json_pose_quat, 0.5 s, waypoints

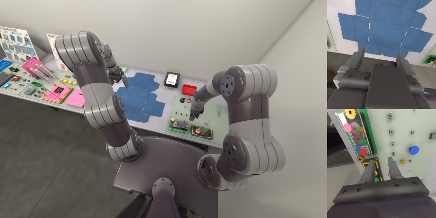R 364 -90 95, -1 -2 -100, 100 -2 -1, 38. L 417 417 212, 0 0 -100, 0 -100 0, 94. Base. Camera 7 18 753, 48 12 -87, 24 -97 0
{"right": {"position": [0.364, -0.090, 0.095], "rotation": [0.003, 0.714, 0.700, -0.009], "gripper": 0.038}, "left": {"position": [0.417, 0.417, 0.212], "rotation": [0.000, 1.000, 0.000, -0.001], "gripper": 0.094}, "base": [0.000, 0.000, 0.000]}

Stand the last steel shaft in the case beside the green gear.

{"right": {"position": [0.409, 0.008, 0.076], "rotation": [-0.002, 0.816, 0.578, -0.006]}, "base": [0.000, 0.000, 0.001]}
